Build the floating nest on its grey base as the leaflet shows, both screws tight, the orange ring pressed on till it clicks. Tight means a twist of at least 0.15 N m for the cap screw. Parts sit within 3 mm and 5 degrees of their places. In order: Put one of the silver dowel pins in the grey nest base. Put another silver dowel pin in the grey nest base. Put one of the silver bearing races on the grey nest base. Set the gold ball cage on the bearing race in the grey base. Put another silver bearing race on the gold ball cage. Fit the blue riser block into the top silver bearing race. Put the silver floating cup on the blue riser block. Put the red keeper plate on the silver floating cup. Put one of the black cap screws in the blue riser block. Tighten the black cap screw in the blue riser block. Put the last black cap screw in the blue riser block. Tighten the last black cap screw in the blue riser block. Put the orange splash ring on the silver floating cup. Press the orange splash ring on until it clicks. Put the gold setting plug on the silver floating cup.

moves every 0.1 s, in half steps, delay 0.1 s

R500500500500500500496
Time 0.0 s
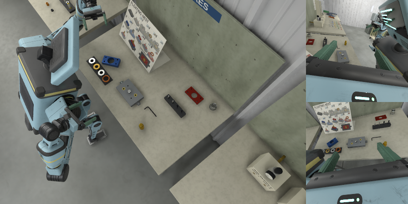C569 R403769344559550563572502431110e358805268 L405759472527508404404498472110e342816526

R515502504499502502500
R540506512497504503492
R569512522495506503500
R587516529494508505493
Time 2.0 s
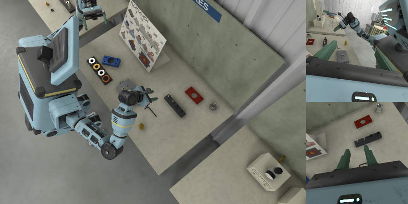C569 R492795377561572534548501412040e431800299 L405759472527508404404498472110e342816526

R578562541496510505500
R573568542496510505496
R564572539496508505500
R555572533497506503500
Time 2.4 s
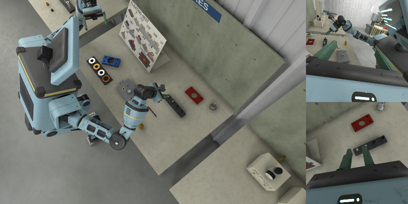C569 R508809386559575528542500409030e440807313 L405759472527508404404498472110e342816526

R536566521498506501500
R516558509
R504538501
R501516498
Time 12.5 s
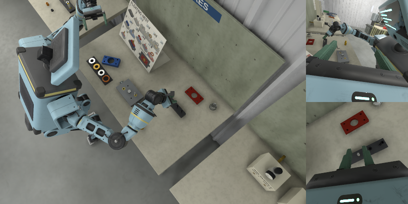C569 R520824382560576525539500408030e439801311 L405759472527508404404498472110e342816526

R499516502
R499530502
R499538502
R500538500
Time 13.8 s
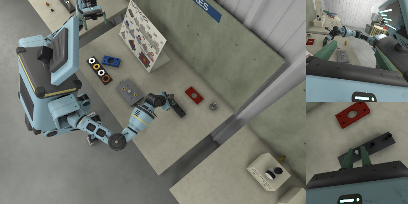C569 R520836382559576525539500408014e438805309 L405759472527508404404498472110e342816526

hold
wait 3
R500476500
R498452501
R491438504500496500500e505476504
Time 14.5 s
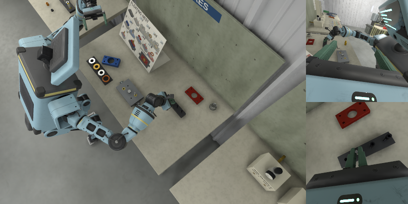C569 R520835382559576525539500408008e438805310 L405759472527508404404498472110e342816526

R479440508499492502500e499476496
R456452516500480500500
R432472526500468500500
R418486530500462500500
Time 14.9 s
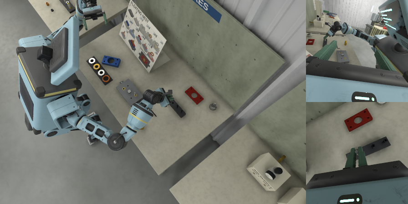C569 R515823384557576530546500411008e438800308 L405759472527508404404498472110e342816526

R414494531502462501500
R414500531502462501500
R414502531499460502500
R414500531499460502500
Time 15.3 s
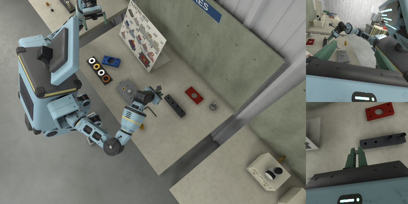C569 R497821391547576544569500427008e434799301 L405759472527508404404498472110e342816526

R414500531500462500500
R414500529500462500500
R413500529502462501500
R413500529501462502500
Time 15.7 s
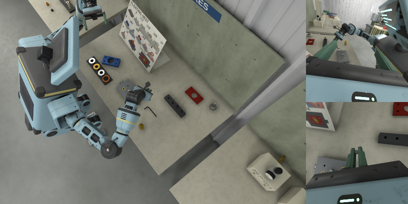C569 R478821397533577555587499450008e431799298 L405759472527508404404498472110e342816526

R413500529499462502500
R413500529500462500500e500494500
R413500529500460500500
R413498527500462500500
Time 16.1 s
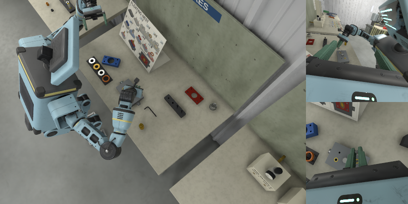C569 R459821403516577562597500476008e430798297 L405759472527508404404498472110e342816526

R411500526502462501500
R416504525501462502500
R424508524499466502500
R452524515500478500500
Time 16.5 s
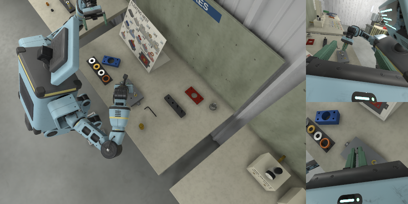C569 R440821408497576564600500505008e432799299 L405759472527508404404498472110e342816526

R480536505
R496528501
hold
hold
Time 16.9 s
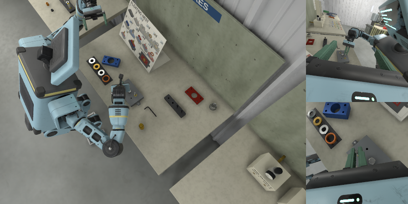C569 R434827410490576564599500515008e432801300 L405759472527508404404498472110e342816526

hold
R502510499
R503520497
R503522497
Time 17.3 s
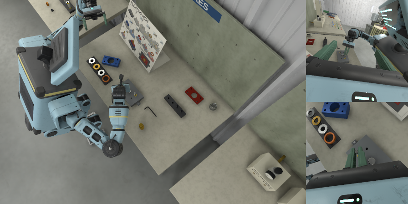C569 R434829410491576564599500515008e432802300 L405759472527508404404498472110e342816526

R501520498
R500520500
R500522500
R500524500
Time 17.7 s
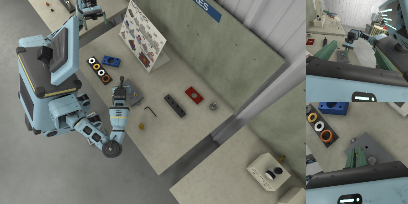C569 R434833410490576564599500515008e431803299 L405759472527508404404498472110e342816526

R502522501
R501512498
R501504498
hold
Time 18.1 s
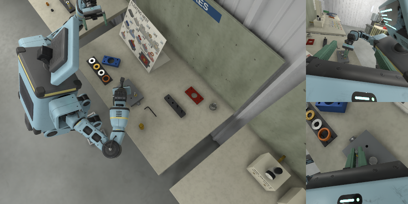C569 R434836410491576564599500515008e431804298 L405759472527508404404498472110e342816526

hold
R502504501498500499511
hold
R500502500
hold
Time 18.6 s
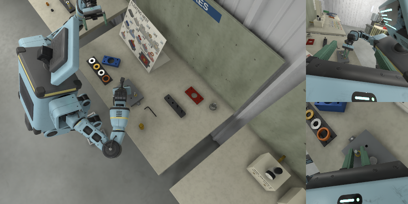C569 R434837410491576564599500515019e431804299 L405759472527508404404498472110e342816526

R500486500
R500464500
R492448506500498500500e511484514
R480444519500496500503e520482525
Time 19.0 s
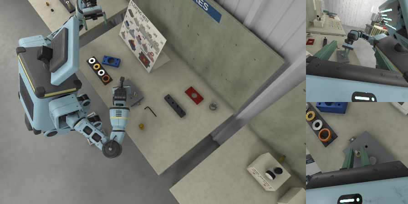C569 R434833410491577564599500515019e431803299 L405759472527508404404498472110e342816526

R460452538500492500509e534496547
R437472559498486501500e549510577
R423486571498482501507e553508599
R419490577498480499500
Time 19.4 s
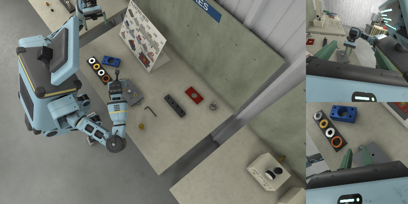C569 R426824418487577562598500521028e438802309 L405759472527508404404497472110e342816526

R416496575498480499507
R416500574498480499500
R418502574498480499507
R420504575498482499500e515496621
